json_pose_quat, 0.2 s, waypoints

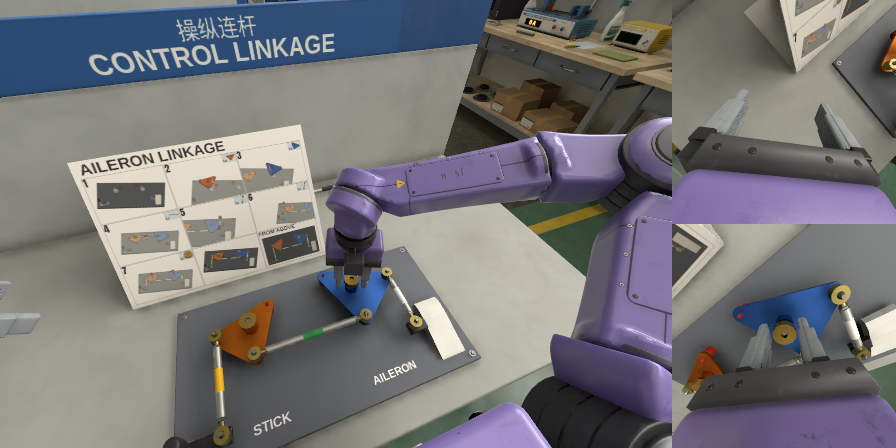R 404 -163 70, 1 0 -100, -39 -92 -1, 39. L 492 367 149, 32 -42 -85, -79 -61 0, 94. Base. Head -20 46. Camera 126 -28 541, 65 -24 -72, -34 -94 0
{"right": {"position": [0.404, -0.163, 0.070], "rotation": [0.002, -0.980, 0.199, -0.003], "gripper": 0.039}, "left": {"position": [0.492, 0.367, 0.149], "rotation": [0.121, 0.864, -0.422, 0.247], "gripper": 0.094}, "base": [0.000, 0.000, 0.000], "head": [-0.352, 0.800]}

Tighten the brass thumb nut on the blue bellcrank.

{"right": {"position": [0.404, -0.162, 0.070], "rotation": [-0.002, -0.995, -0.097, -0.002]}}
